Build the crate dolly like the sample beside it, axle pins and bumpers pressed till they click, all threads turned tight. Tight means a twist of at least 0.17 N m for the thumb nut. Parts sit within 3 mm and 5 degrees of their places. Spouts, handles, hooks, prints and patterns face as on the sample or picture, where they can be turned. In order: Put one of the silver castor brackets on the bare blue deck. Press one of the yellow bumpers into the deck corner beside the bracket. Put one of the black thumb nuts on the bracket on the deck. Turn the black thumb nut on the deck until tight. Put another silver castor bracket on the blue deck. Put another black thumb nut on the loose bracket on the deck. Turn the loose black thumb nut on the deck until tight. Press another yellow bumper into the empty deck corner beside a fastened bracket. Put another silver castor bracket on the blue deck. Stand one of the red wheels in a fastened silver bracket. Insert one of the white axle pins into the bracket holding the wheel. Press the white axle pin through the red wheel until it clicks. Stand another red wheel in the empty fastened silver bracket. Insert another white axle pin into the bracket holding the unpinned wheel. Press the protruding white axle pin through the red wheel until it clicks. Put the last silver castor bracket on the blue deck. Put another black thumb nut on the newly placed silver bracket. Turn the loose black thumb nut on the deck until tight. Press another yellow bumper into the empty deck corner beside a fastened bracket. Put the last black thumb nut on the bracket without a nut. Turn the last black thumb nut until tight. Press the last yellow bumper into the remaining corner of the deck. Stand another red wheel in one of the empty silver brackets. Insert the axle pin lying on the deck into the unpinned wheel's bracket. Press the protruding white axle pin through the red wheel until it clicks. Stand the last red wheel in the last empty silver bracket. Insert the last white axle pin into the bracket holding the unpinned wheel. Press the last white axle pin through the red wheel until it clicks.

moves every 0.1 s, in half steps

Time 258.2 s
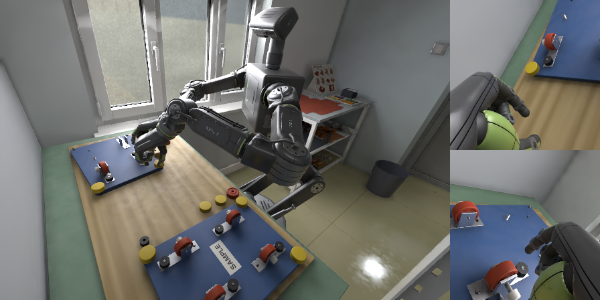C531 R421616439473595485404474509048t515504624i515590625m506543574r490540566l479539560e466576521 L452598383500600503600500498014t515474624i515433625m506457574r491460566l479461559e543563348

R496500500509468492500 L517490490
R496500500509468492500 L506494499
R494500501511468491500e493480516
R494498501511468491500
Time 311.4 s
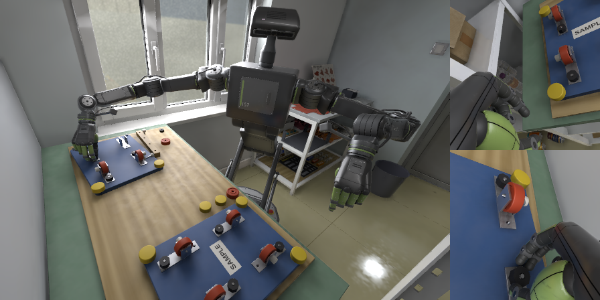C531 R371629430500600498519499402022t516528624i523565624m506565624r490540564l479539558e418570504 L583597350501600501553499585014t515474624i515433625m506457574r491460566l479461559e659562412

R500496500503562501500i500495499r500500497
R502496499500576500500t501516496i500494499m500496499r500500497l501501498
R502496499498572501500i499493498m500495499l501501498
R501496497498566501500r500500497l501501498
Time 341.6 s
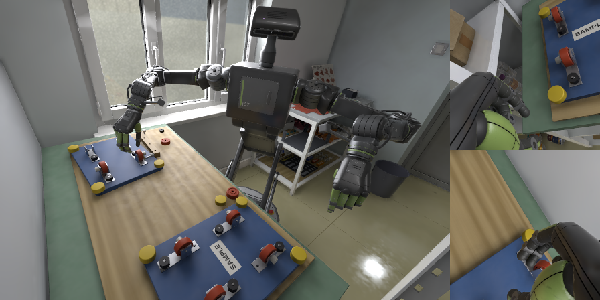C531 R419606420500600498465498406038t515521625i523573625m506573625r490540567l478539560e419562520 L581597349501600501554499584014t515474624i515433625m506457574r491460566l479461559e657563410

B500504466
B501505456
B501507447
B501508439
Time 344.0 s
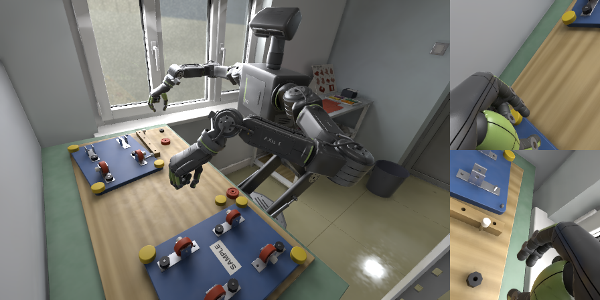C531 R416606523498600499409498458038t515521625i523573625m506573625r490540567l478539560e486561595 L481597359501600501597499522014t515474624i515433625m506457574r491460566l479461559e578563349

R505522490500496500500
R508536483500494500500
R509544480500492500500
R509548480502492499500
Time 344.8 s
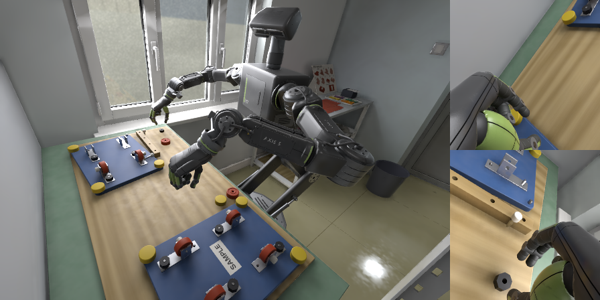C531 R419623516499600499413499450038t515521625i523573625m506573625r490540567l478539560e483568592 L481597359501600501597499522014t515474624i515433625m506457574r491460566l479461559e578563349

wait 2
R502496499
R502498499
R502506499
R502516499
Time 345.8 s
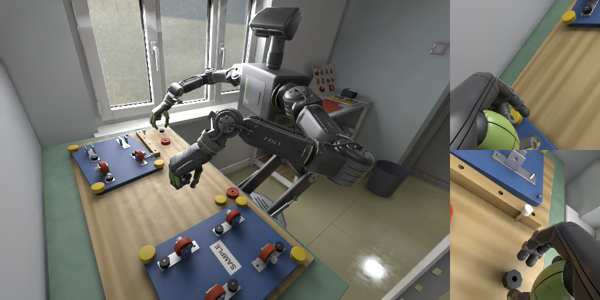C531 R419630515500600500414499449038t515521625i523573625m506573625r490540567l478539560e483571591 L481597359501600501597499522014t515474624i515433625m506457574r491460566l479461559e578563349

R503522501
R502516499
hold
hold
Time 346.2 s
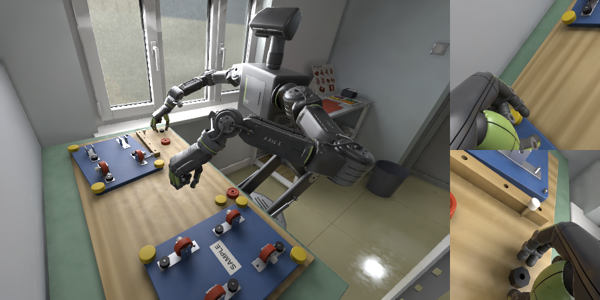C531 R419634515500600500414499449038t515521625i523573625m506573625r490540567l478539560e483573590 L481597359501600501597499522014t515474624i515433625m506457574r491460566l479461559e578563349

Rt500506500i500496500m500496500
hold
R501498502t500506500i500496500m500496500
Rt500505500i500496500m500496500
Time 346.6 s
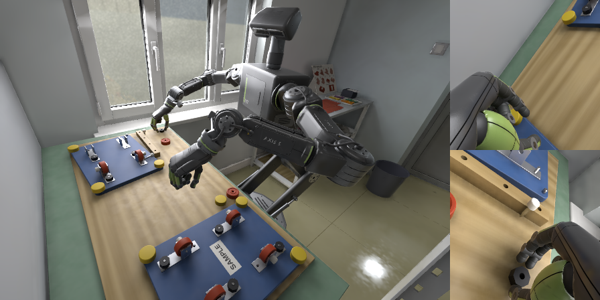C531 R419634515500600500414499449029t515526625i523570625m506570625r490540567l478539560e483573590 L481597359501600501597499522014t515474624i515433625m506457574r491460566l479461559e578563349

Rt500505500i500496500m500496500
Rt500505500i500496500m500496500
Rt500499500i500496500m500501500
Ri500496500m500501500
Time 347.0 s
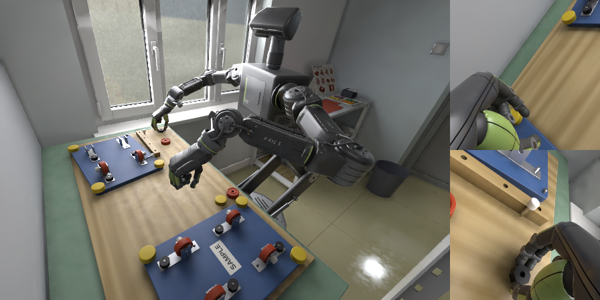C531 R419634515500600500414499449022t515529625i523565625m506567625r490540567l478539560e483573590 L481597359501600501597499522014t515474624i515433625m506457574r491460566l479461559e578563349

Rt500507498i500499499m500497499r500500499l501500499
Rt501516496i500497499m500493498r500500497l501500497
Rt501515496
Rt501513496i499495499m499493498r500500497l501500497
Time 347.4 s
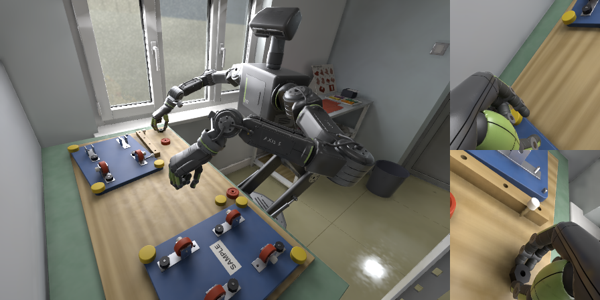C531 R419634515500600500414499449019t515532624i524565625m507566625r490540564l479539558e483573590 L481597359501600501597499522014t515474624i515433625m506457574r491460566l479461559e578563349

Rt501513496i499493498r500500497l501500497
Rt501513496m500492497r500500497
Rr500500497l500500498
R503496501t501514496m500492497r500500497l500500498 L499498503
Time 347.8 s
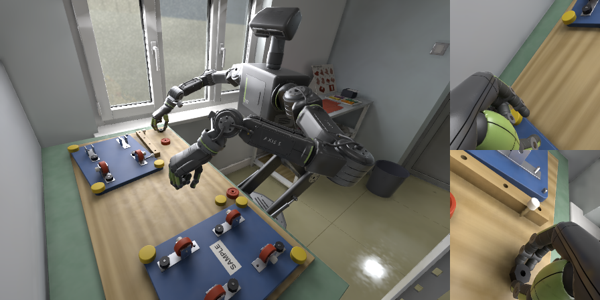C531 R419634515500600500414499449019t515532624i524565625m506566625r490540561l479539555e483573590 L481597359501600501597499522014t515474624i515433625m506457574r491460566l479461559e578563349

R503486501l500500498 L488502512500504500500
R500474500t501515495m499491497r500501497l500501498 L476506522500506500500
R495462496500498500500i498493498 L460510534500510500500
R491452489500496500500t501516495 L447514544500514500500
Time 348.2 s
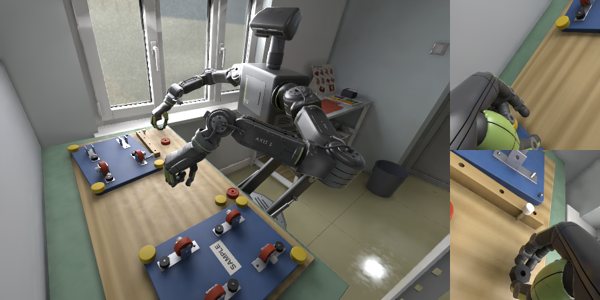C531 R418629515499600500414499449018t515532624i524565625m506566625r490540557l479540552e483571591 L475599363501600501598499518014t515474624i515433625m506457574r491460566l479461559e572565349

R480442479500494500500i499492498r500501499l500501499 L434518557500516500500
R468438468500490500500 L425522565498518501500
R456446454500486500500t501517495r499501499l500501499 L421522567498520501500
R445456445500482500500t501517494m500490496r499501499 L420522565500520500500
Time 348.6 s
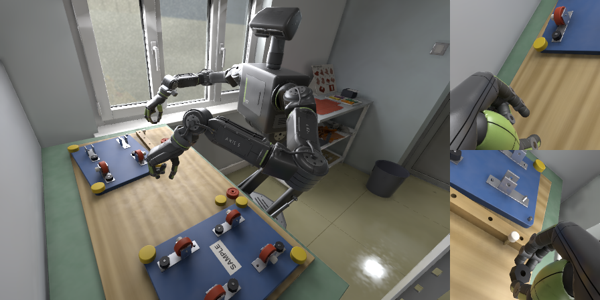C531 R412617508499600500418499443018t515532624i524565625m506566625r490541557l478541551e476574584 L459604376501600500600499504014t515474624i515433625m506457574r491460566l479461559e554572352

R437470435500480500500i498492497r499502499l500501500 L420522565501518502500
R431482430501478502500t501518494i498491497e439516415 L422522569499518503500e417514537
R429492426499478503500e441510407 L422522569498520501500e417508541
R426496426499478503500e447506401 L421520567498520501500
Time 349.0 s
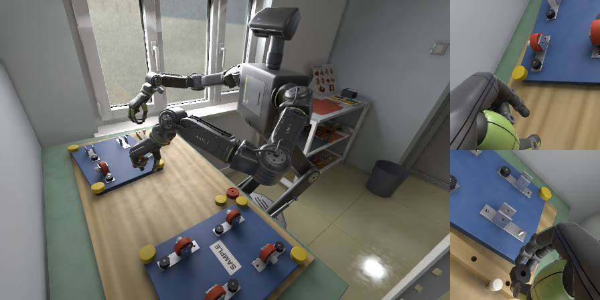C531 R396613493499600500428500430018t515532624i523565625m506566625r490543556l478542551e463577566 L442609391501600500599499490014t515474624i515433625m506457574r491460566l479461559e535575361

R427506427498478501500 L421522567501520502500
R432514431499478503500 L421520567501520502500
R443520441501482502500 L423522566499520503500
R455524453501486502500 L425520565499518503500
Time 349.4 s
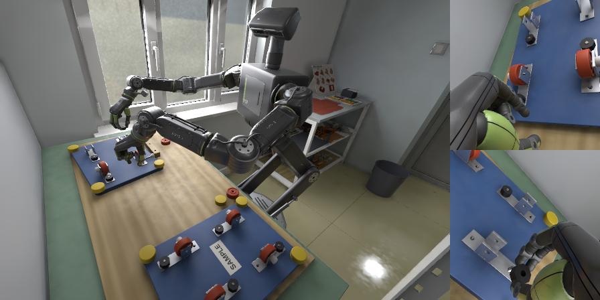C531 R381616478500600500441500420018t515532624i523565625m506566625r489543556l478542551e454577544 L424614406501600500597499474014t515474624i515433625m506457574r491460566l479461559e518576374

R467524466499490503500 L432518558499516503500
R478522479499494503500 L444516551499514503500
R489512490 L459510537501512502500
L471506525501508502500
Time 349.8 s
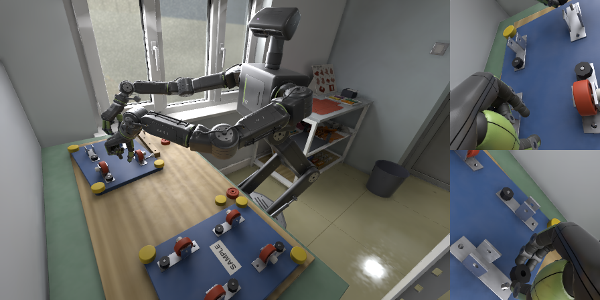C531 R375621473499600500445500416018t515532624i523565625m506566625r489543556l478542551e453576532 L411618417501600500593499464014t515474624i515433625m506457574r491460566l479461559e506575389

L487502513
hold
R504498500
L503498498500500500500
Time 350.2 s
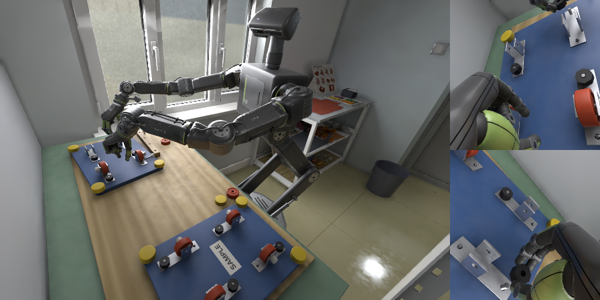C531 R375620473499600500445499417018t515532624i523565625m506566625r489543556l478542551e453576532 L408619419500600500593500462014t515474624i515433625m506457574r491460566l479461559e504575391

hold
hold
hold
hold
R506496499 L502498496
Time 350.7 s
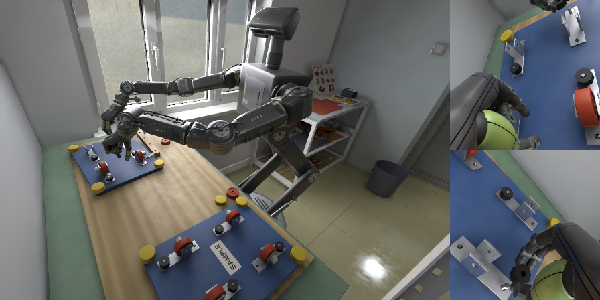C531 R375621473499600500445499417018t515532624i523565625m506566625r489543556l478542551e453576532 L408619419500600500593500462014t515474624i515433625m506457574r491460566l479461559e504575392

R506494499
hold
hold
hold
R508502505 L504508500
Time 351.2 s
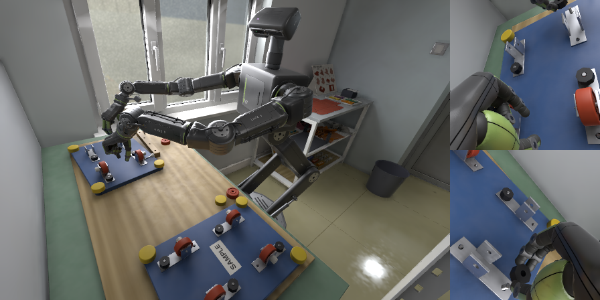C531 R376620473499600500445499417018t515532624i523565625m506566625r489543556l478542551e453576532 L408619418500600500593500462014t515474624i515433625m506457574r491460566l479461559e504575392

R512506512 L504522500
R512510512498498501500 L504536500
R510512508 L504542500
R508512505 L504540500
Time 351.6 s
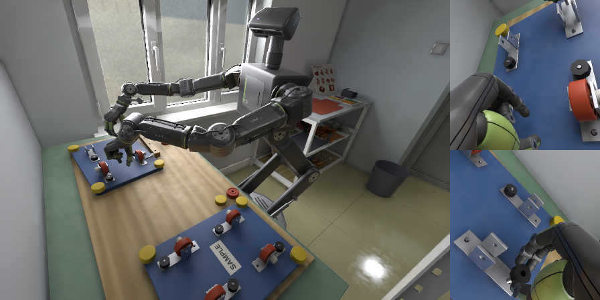C531 R377623475498600499446498416018t515532624i523565625m506566625r489543556l478542551e454578536 L409626418500600500593500462014t515474624i515433625m506457574r491460566l479461559e504578393

R506510501 L504534500
R503510498 L504524500
R503512498502500499500 L504520500
R502510499 L504518500
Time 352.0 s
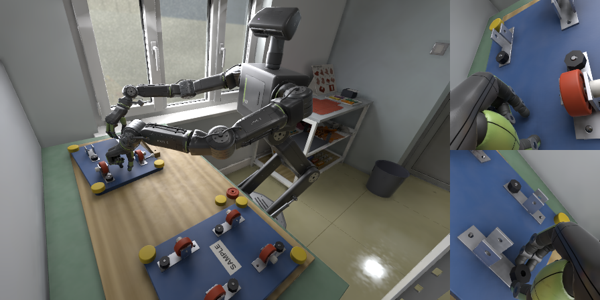C531 R378626475499600499446499416018t515532624i523565625m506566625r489543556l478542551e454580536 L409631418500600500593500462014t515474624i515433625m506457574r491460566l479461559e505580394

R502508499t500517494 L506522499
hold
L505522497
Lt501499501
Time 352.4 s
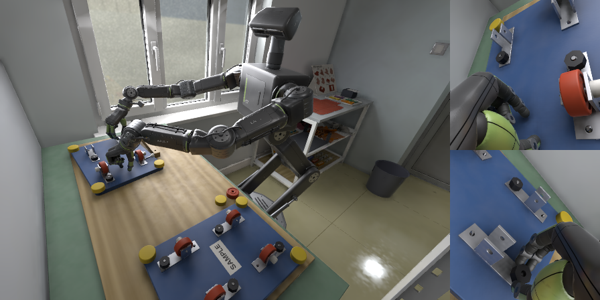C531 R378627475499600500446499416018t514532624i523564625m506566625r489543556l478542551e454580535 L409631419500600500593500462015t515474624i515433625m506457574r491460566l479461559e504580395

Li500499501
R502500499502506499500
R503500498502534499500e507518512 L506524499
R503500498502562499500t501516495i499492498m501490496e517538513 L506524499
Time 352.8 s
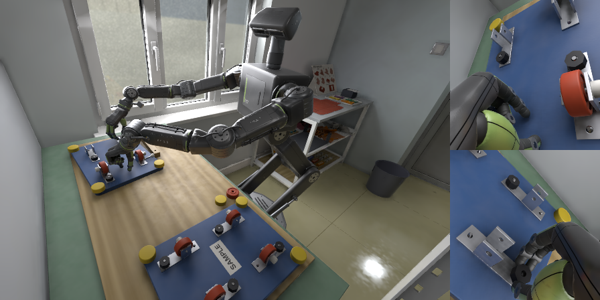C531 R378627475499600500437500422018t513532624i523564625m506566625r489543556l478542551e455581536 L408631418500600500593500462014t515474625i515434625m506457574r491460566l479461559e504580395

R503500498500580500500e522552494
R502500499500592500500t504515496e521548473 Li500498500
R502500499500602500500t503510498i499495499m500493498
R503500498502608499500t500502500i499499500m499498500 Lt501498500i500497500
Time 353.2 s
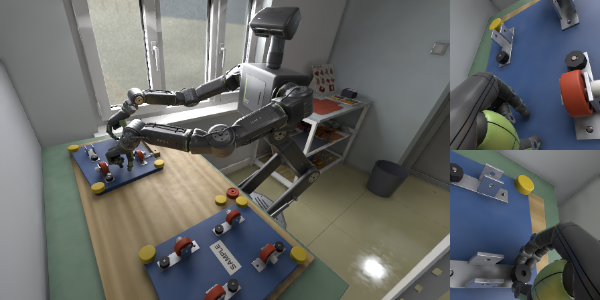C531 R378627475499600499403499477019t514532624i524565625m507567625r489543556l478542551e459590531 L409631418500600500593500462014t515474625i515433625m506457574r491460566l479461559e504580395

R503500498502596499500t499499500i500501500m499501500
R502500499503558501500t499497500i500503500m500503500 Li500498501
Rt499496499
R496500505
